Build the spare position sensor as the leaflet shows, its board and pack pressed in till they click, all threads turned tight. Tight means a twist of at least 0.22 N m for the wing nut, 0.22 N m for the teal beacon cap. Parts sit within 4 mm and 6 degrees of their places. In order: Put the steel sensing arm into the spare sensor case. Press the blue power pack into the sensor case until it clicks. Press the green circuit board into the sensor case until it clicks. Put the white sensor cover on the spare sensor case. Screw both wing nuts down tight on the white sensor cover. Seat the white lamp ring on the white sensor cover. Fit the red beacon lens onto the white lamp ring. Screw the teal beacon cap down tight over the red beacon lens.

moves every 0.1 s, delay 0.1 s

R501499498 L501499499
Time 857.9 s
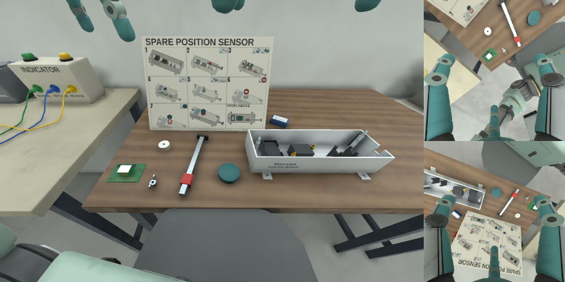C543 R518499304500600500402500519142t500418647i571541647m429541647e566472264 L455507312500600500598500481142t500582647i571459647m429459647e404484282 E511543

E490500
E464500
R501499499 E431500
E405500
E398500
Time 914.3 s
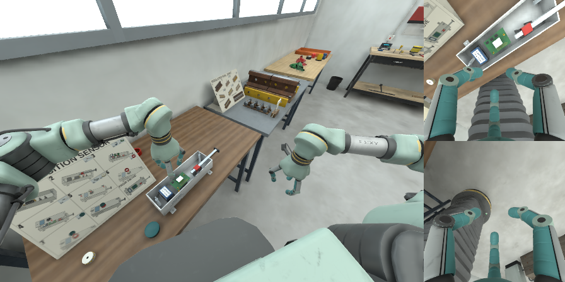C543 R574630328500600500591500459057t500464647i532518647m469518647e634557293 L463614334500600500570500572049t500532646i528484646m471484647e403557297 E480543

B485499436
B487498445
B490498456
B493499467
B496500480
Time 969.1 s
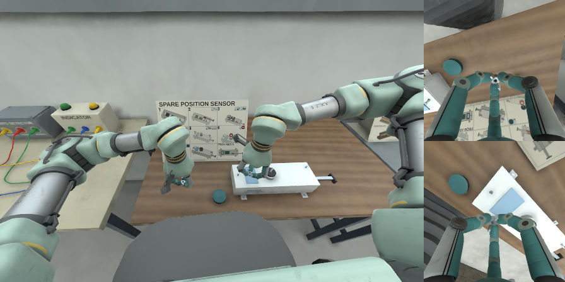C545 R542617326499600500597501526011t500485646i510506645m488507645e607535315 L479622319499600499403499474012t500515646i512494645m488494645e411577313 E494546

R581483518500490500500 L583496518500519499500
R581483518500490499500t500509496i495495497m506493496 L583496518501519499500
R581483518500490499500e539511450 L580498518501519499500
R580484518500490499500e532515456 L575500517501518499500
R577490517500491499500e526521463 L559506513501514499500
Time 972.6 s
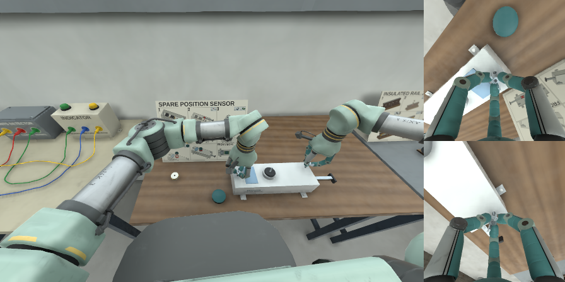C545 R605624341500600500587500549011t500485646i510505645m488506645e637547281 L529626331500600500401500514012t500515646i512494645m488494645e459571321 E494546

L499505499
L499505499
L499506498
Ri498494498m505493497 L499504498
hold
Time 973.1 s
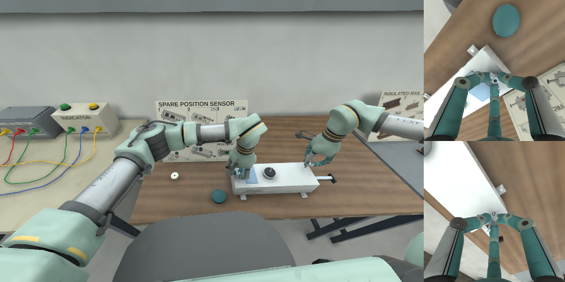C545 R605624341500600500587500549011t500485646i510505645m488506645e637547281 L529629331500600500401500514012t500515646i512494645m488494645e459573321 E494546

hold
L499499498
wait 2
R499499499
R499501499
R499503500
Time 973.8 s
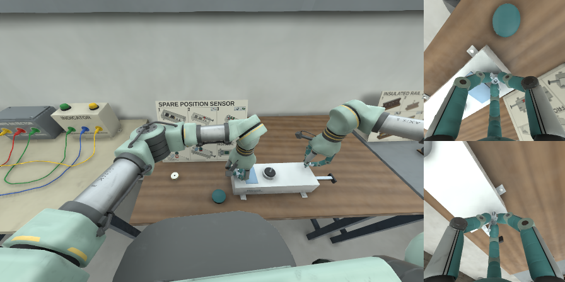C545 R605625341500600500587500549011t500484646i511505645m488506645e637547280 L529629331500600500401500514012t500515646i511494645m488494645e459574321 E494546

R499504500
R499505500
R499505499
R499505499
R499505498
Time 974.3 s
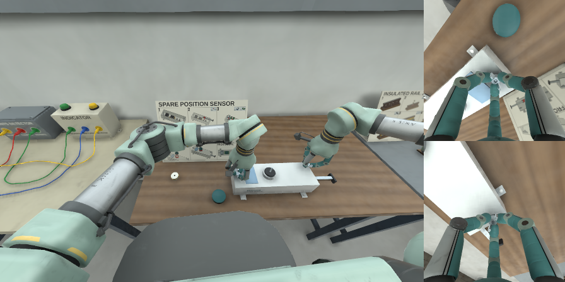C545 R605627341500600500587500549011t500484646i511505645m488506645e637548281 L529629331500600500401500514012t500515646i511494645m488494645e459574321 E494546

R499504499
R499505499
R499503499
hold
hold
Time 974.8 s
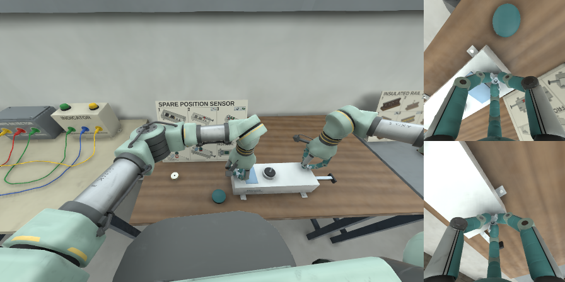C545 R605629341500600500587500549011t500485646i511505645m488506646e637549282 L529629331500600500401500514012t500515646i511495645m488494645e459574321 E494546

hold
R498499498500524500500t499513494i495494497m507491495 L499499499500524500500t500487494i497507497m506508496
R498499498500549500500t499513493i495494496m508491494 L499499499500549500500t500487493m507508495
R498498497500569500500m508490494 L498498499500569500500
R498498497500576500500t499511494m507489494 L498498499500576500500t500488494
R497497497500578500500m507488494 L498498499500578500500m506507496
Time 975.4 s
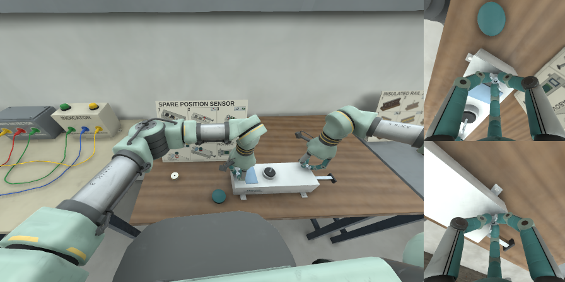C545 R605630341500600500599500511010t500486645i511505645m489508645e637550282 L529630331500600500415500552011t500515646i511494645m488495645e459570321 E494546

R497497497500579500500 L499498499500578500500i496508496
R497497498500580500500 L499497499500579500500e502483501
R497497498501580500500 L499497499500579500500
R497497499501580500500i493494496m506487494 L499498499500579499500t500487493i496509496m504507496
R497497499501580500500e499503501 L499498499500579499500
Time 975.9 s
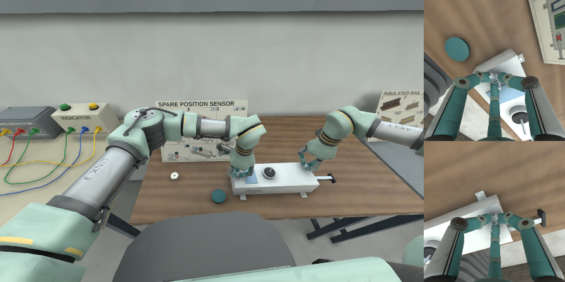C545 R605630341500600500556500417011t500486645i511505645m489508645e637552281 L528630331500600500507500600011t500515646i512494646m489495645e459562322 E494546

R497497499500580501500 L500498499500579499500
R497497500500580501500 L500497499500579500500
R498497500500579500500 L500497499500579500500
R498497500500579500500t500510495i492495496 L500497499500580500500
R498497500501579500500e499503503 L500497499500580499500
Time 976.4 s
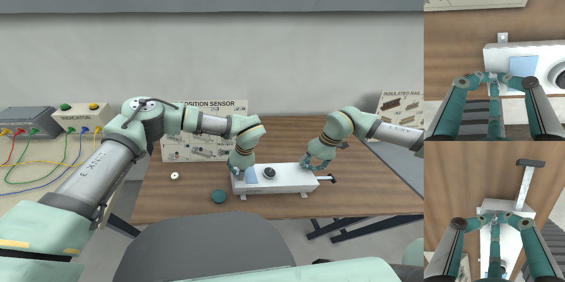C545 R604630340500600499451499413011t500486645i512505645m489508645e638554280 L528630331499600500592501539011t500515645i512493646m489494645e460554323 E494546

R498497500501580500500 L501497498500580499500
R499497500501580500500 L501497498500579499500
R499497500500580500500 L501498498500579499500e504491498
R500497500500580500500e499503504 L501497497500579500500
R500497500500576500500 L500497497500579500500
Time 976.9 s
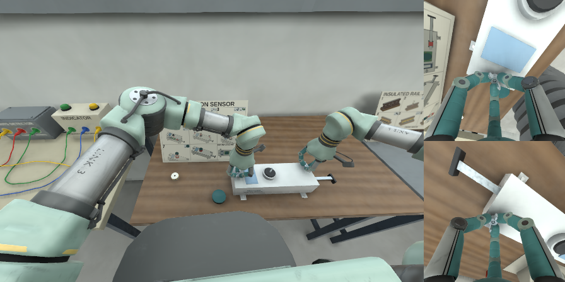C545 R604630340500600500400500504011t500485646i511504645m489507645e638556280 L529630331500600500576500435012t500514645i512493646m488494645e462548322 E494546

R500496500500555500500 L500497497500580500500
R500497499501531500500 L500497497500576500500
Rt500511495i492496496 L500497497500555500500
L500497497500531500500
Rt500512494
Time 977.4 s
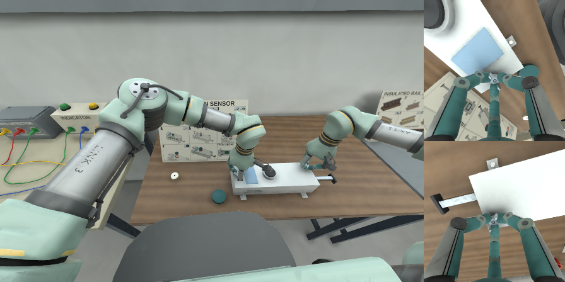C545 R604629340499600500426500567011t500485646i511505646m489507645e638556279 L529630331500600500483500401012t500514645i512493645m488494645e464544321 E494546

L499497497
hold
R500497499500500499500
hold
hold
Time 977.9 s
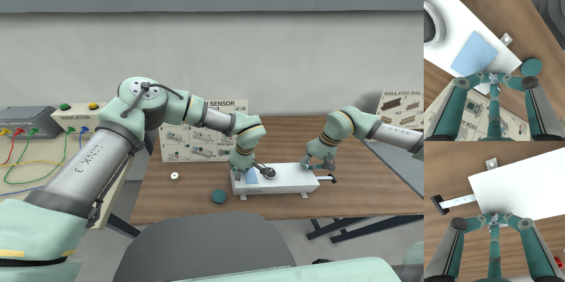C545 R604629340500600500427500568011t500486646i511505646m488507645e638556279 L529630331500600500472500404012t500514645i511493645m488493645e464544321 E494546

hold
Rt500506498i496498498m504494498 Lt500494497i498505498m502504499
R498497499t500499500i499500500m501500500 L498497498t500501500i499500500m501500500
R495496499t500499500i501501500m499501500 L496496502t500502500i501499500m499499500
R491495499t500497500i502501500m497501500 L494495506t500503500i503499500m498499500
R487494499t500497499i504502499m496501499 L492494511t500503500i504499500m496499500
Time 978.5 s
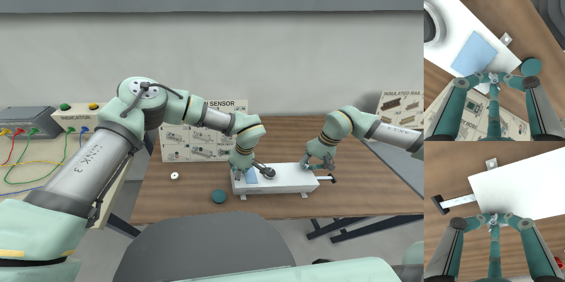C545 R604629341500600500427500568014t500483646i511506646m487509646e638556280 L528629331500600500472500404015t500517646i512491646m487492645e464543321 E494546

R484494500500499500500t500492499i509505500m493503500 L491494514500498500500t500508500i508496500m492496500
R479496501500493500500t500485500i514508501m488506501 L491496519500492500500t500515501i512494501m488494501
R476497503500486500500t500485500 L492497521500485500500m490494501
R477498507500481500500t500489500i507505501 L498498521500479500500t500506501i507496501
R482499512500479500500t500495500m497502500 L504499518500476500500
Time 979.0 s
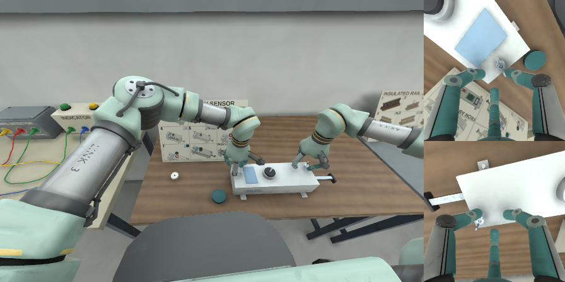C545 R597628341500600500421500561046t500464646i525514647m476514647e636556284 L526628338500600500482500402044t500533647i524486647m475486646e462543322 E494546

R492499515500478500500 L510499512500475500500t500496499i502499500
R501499517500478500500t500504500 L515499504500475499500t500495499m499499500e515511498
R512499514501477500500t500506500m499500500 L518499493501474499500t500494499e513509498
R522499512503476500500t500507499 L515500484500474500500
R525500499501476501500t500504500 L507500478500474500500
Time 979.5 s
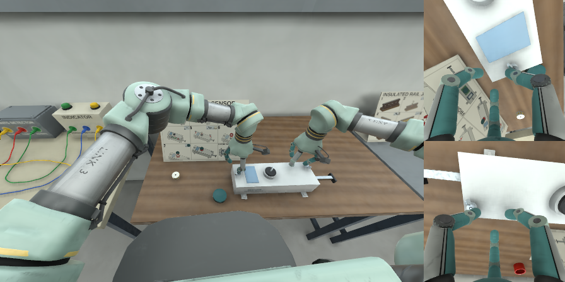C545 R596627347500600499407501536048t500466646i526515647m473515647e635555290 L530627342500600500516500401044t500529646i527484647m473484647e467546322 E494546

R523501486501477500500t500501501 L497500474500474500500
R515499474500477500500 L484499473501474500500t500505501
R504498467500477500500 L475498477501474500500t500507501
R493497468500478500500t500497501 L470498485500475500500
R485497473500478500500 L469499495500475500500t500505501
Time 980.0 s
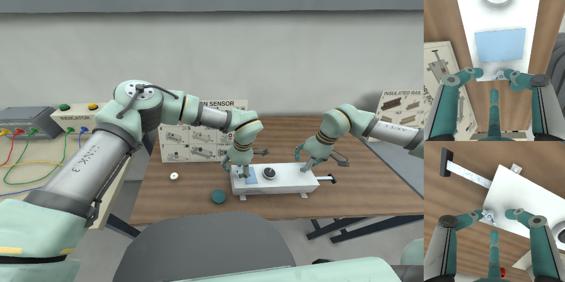C545 R601628340500600500400500504045t500469647i526515647m473515647e637555281 L526628333500600500550500413045t500530646i527484647m473484647e461545321 E494546

R479498483500478500500t500499500 L474499507500475500500t500502501
R477499493500478500500e495496510 L482500514500475500500e489502501
R480499504500478500500 L492499517500475500500t500497500e498507501
R486499511500478500500t500504499 L502499516500475500500
R495499516500478500500t500505499 L511499510500475500500t500495499
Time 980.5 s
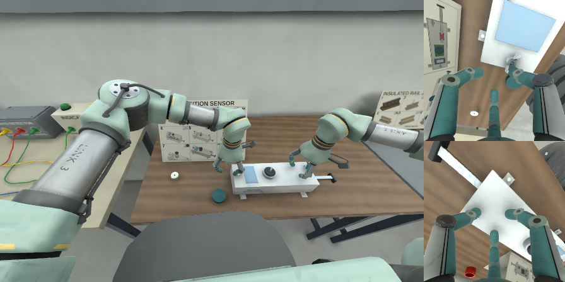C545 R594628335500600500404500473048t500465647i526515647m473515647e637554282 L518628337500600499577500436049t500535648i527484647m473484647e453545323 E494546

R505499518500478500500t500504499 L518499504501474499500t500496499
R516499515501477500500t500502500 L520499493500474500500
R524499507501477500500 L519499483500474500500
R527499496501477500500t500497501 L513499474500475500500t500504501
R526499485500478500500t500495501 L505499468501475500500t500506502
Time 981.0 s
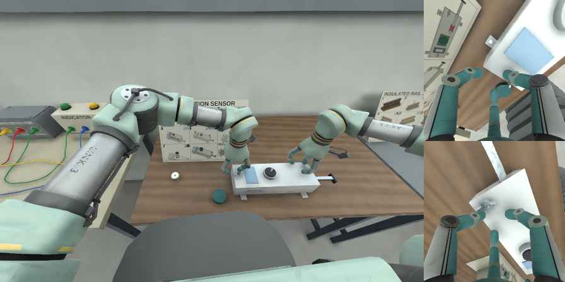C545 R598628340500600500417500444042t500474645i526515647m473515647e637553284 L525628336500600499594500467042t500526645i527484647m473484647e458548322 E494546

R520499477500478500500t500494502 L494499467500475500500t500507502
R512498472500479500500t500494501 L485499470500475500500t500508502
R501498471500478500500 L479499479500475500500t500504501
R491498475500478500500 L476499489500475500500
R484498484500478499500t500502500 L479499501500475500500t500498499
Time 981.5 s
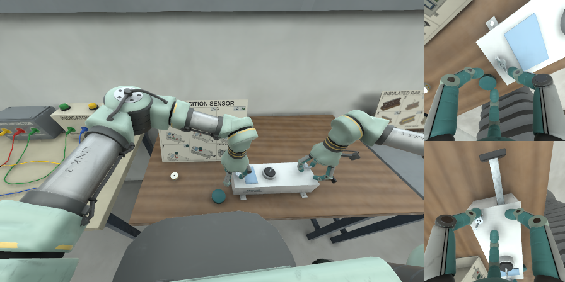C545 R603628332499600500438500422049t500464647i526515647m473515647e640554274 L521628326500600500600500502049t500536648i527484647m473484647e454549323 E494546

R481499494500478499500t500504500 L484499509500475500500t500496499
R483499505500478500500t500506499 L494499514500475500500t500494499
R486499515500477501500t500507499 L503499516500475500500t500494499
R496499521500477500500 L513499514500475500500t500494499
R507499522500477500500 L520500509500474500500t500497499
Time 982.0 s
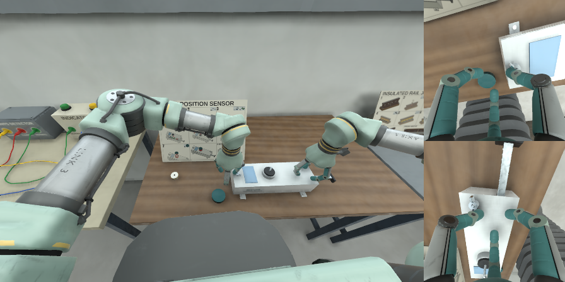C545 R598628332500600500464500407044t500471646i526515647m473515647e639553277 L518628330500600499593500536045t500530646i527484647m473484647e449551324 E494546

R518499518500477500500 L526499497500474500500
R526499511501478500500t500496501 L527499487501475500500t500504501
R529499500501478500500t500495501 L523499478501475500500t500506502
R529499491501478500500t500494501 L516499471500475500500t500508502
R523499482500478500500 L507499469500476500500t500509503
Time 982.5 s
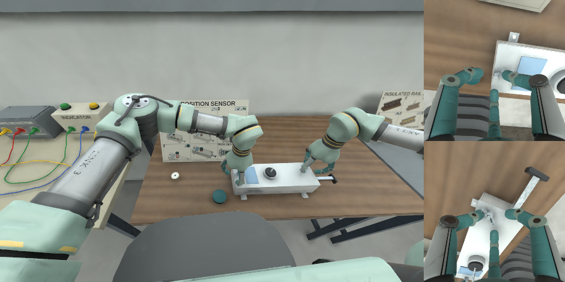C545 R606628336500600500496500400045t500470647i526515647m473515647e640553277 L526628327500600500574500567041t500524644i527484647m473484647e458553323 E494546

R515499477500479500500t500498500 L500499469499477499500t500511503
R504499476500479500500t500501500 L495500474499478499500t500509502
R496499478500480500500t500503499 L491501481499479499500t500504501e488514501
R493499484500485500500t500506499 L492501487499485500500t500497500
Rt500508499 Lt500491499
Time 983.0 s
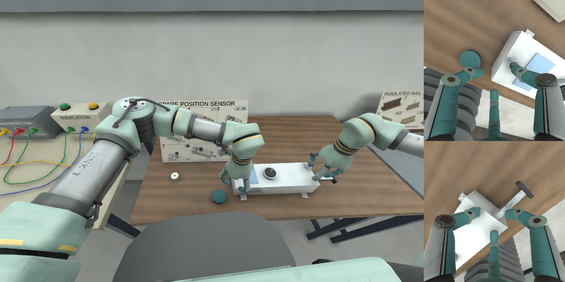C545 R610628330500600501525501403050t500463648i526515647m473515647e642554268 L524627320501600501547498588054t500544648i527484647m473484647e455555323 E494546

Rt500507499 Lt500487498
Lt500483498
Lt500480497
L495502495t500477496
Lt500475495
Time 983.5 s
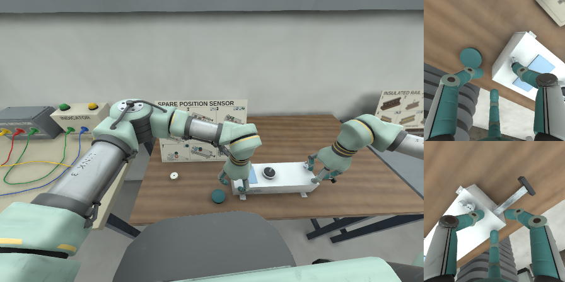C545 R608629328500600500530500405044t500471646i526515647m473515647e642554268 L523627320502600502544498590055t500545649i527484647m473484647e452557323 E494546

R495497499500496500500t500499500 L493502497498496502500t500473494
R489497501500490500500 L490502502497488502500t500471493
R485497506500484499500t500498500e493495518 L490502508497481502500t500469492
R485497514500480499500e491492524 L495502512497476502500t500469491
R490497521500478499500t500497501 L499502515498473502500t500471490
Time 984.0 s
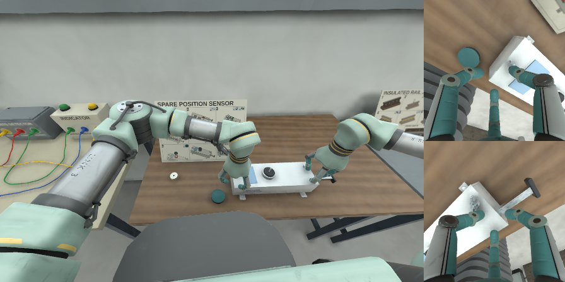C545 R605629329500600500540500408044t500472646i526515647m473515647e640554270 L523627322502600501534498594049t500536648i527484647m473484647e451558323 E494546

R498498525500477500500t500496501 L508502513498472502500t500475490
R503498524501480500500t500494502 L510501510498475502500t500481491
R504498517501487500500t500493502 L508500505t500487493
Rt500494502 Lt500494496
Rt500496501 Lt500499499
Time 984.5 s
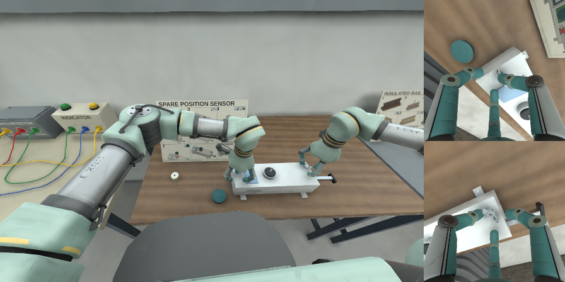C545 R606628338500600500562500422046t500468647i526515647m473515647e639552277 L528628328500600500504500600035t500515641i527484647m473484647e457560323 E494546

Rt500499500 Lt500503501
Rt500502499 Lt500506503
Rt500503499 Lt500510504
Rt500505499 Lt500512504
Rt500502499i493496500m507496500 L498499500t500502503i493504500m506504500
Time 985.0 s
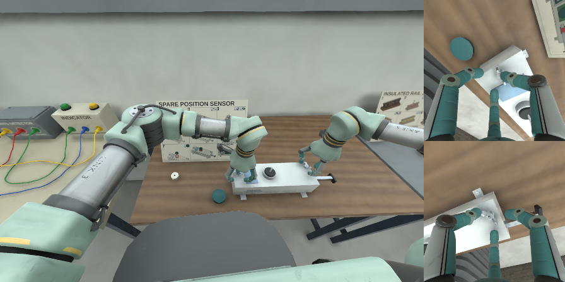C545 R606628338500600500563500422048t500465647i526515647m473515647e639552278 L528628328500600500502500600041t500523644i527484647m473484647e459560323 E494546

R497499499i490494500m510494500 L496500502t500494502i489506500m510506500
R495499498t500505499i496497499m505497499 L494501504t500494501i493504500m507504500
R493500498t500518494i485491491m515492491 L493501505501500500500t500491497i487507495m512507495
R493499498t500531486i471483477m528484478 L493501504t500483492i479513488m521512488
R495499498t500539477i463479465m536479466 Lt500489495i486508492m513508493
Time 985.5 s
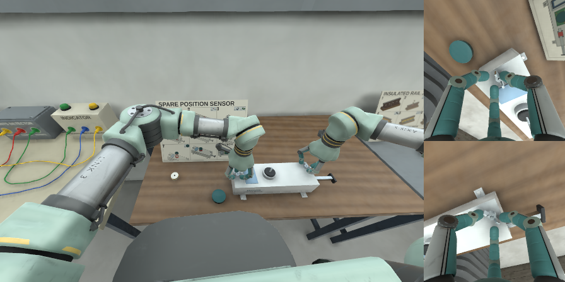C545 R605629338500600500563500422020t500475644i512507642m487507642e639552279 L527629329500600500502500600017t500517645i513492644m486492644e458560323 E494546

Rt500528482i470483471m527484475 Lt500495499i496502499m504502499
Rt500516490i471485474m526489479 Lt500496499i499500501m503501500
Rt500515491 Lt500495498i498501500
Ri473486475m526490479 Lt500495499i499501500m503501500
Rt500488507i510508508m489510510 Lt500497500i501500502m500500501
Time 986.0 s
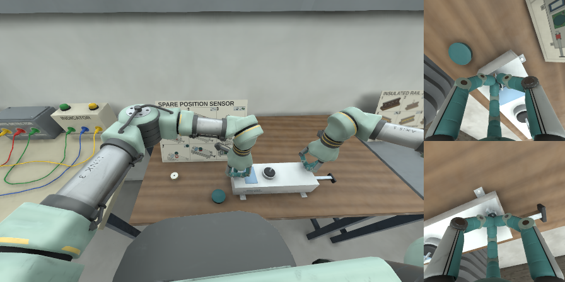C545 R604629338500600500563500422000t500492639i507502639m493499637e638552279 L526629330500600500502500600003t500513644i506497641m493496642e456560323 E494546

Rt500491507i512509509 L498500499500502500500t500499500i502499501m499499501
Rt500492506i514511509m490509508 L498501500500516500500i500500499m499500500
Rm496505503 L497501501500533500500t500500499
Ri511508506 L497501502500548500500t500502499i501500499m499499500
Ri511509505 L498501504500555501500m499498500
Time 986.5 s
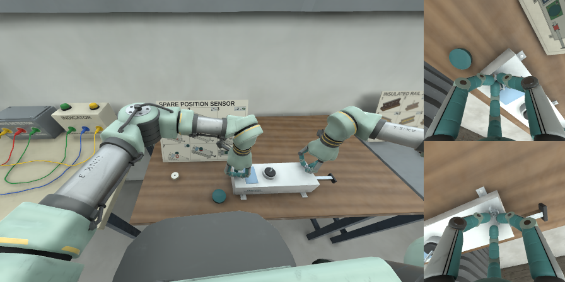C545 R604628339500600501563500422017t500483646i513507645m484509647e639551279 L526629330501600500523500597005t500514645i506495642m491497642e457559323 E494546

Rt500498501i511509505 L499501505500557501500
Ri505504502 L500500505500558500500
Ri496497498 L501500504500559500500m499497501
Ri494495497 L501499504500559500500i502502501m498497502
L502499503501559500500
